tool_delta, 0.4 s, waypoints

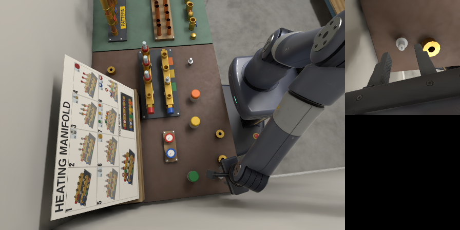R 217 725 6, 0 100 1, -28 -1 96, 42. Base. Camera 801, 3 95 31, 100 -3 0

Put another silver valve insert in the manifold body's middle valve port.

R499499539500500499500 B500500500
